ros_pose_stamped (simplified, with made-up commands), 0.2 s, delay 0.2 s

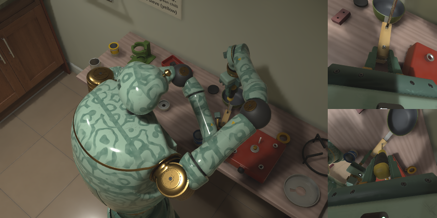R 514 1 216, 1 1 -100, 100 -5 1, 28. L 457 -36 53, 67 44 -61, 55 -84 0, 25. Base. Camera -176 -598 1308, 31 51 -81, 83 -56 -4
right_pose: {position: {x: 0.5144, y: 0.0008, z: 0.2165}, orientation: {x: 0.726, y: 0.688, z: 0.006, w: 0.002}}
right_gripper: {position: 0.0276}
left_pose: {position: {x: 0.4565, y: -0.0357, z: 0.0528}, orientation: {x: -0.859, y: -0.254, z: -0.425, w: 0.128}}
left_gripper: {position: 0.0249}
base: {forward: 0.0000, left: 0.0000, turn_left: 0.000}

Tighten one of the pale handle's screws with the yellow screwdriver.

right_pose: {position: {x: 0.5127, y: 0.0016, z: 0.2139}, orientation: {x: 0.948, y: 0.319, z: 0.003, w: -0.001}}
right_gripper: {position: 0.0004}
left_pose: {position: {x: 0.4570, y: -0.0357, z: 0.0524}, orientation: {x: -0.859, y: -0.254, z: -0.425, w: 0.128}}
left_gripper: {position: 0.0002}
